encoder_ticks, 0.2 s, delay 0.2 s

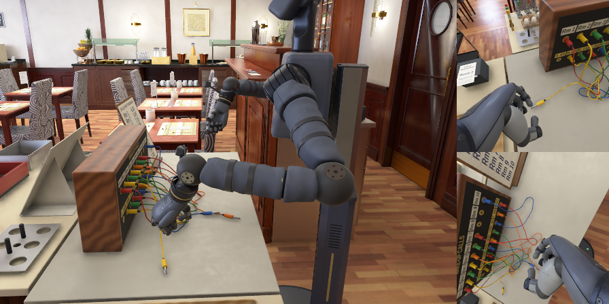R joints 47 61 -55 134 -109 69 -28, 419 -109 285, 14 90 -41, 25 -43 -87, 11, tips 17 29 106, 17 66 108, 6 43 74, -10 41 66, -21 39 59. L joints -43 47 39 117 71 -68 30, 324 435 158, -10 -51 -85, -87 -37 32, 11, tips 18 -29 107, 18 -66 107, 6 -43 74, -10 -41 66, -21 -39 60. Torso joints 790. Camera -27 1197 635, 25 -92 -31, -96 -26 1
2581,2747,1428,3572,805,2828,1730,11,17,29,106,17,66,108,6,43,74,-10,41,66,-21,39,59,1563,2585,2496,3382,2855,1275,2394,11,18,-29,107,18,-66,107,6,-43,74,-10,-41,66,-21,-39,60,790

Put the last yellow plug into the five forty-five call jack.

2581,2746,1428,3571,805,2828,1730,11,17,29,106,17,66,108,6,44,74,-10,41,66,-21,39,59,1609,2638,2431,3305,2957,1286,2172,11,18,-29,107,18,-65,107,6,-43,74,-10,-41,66,-21,-39,60,790
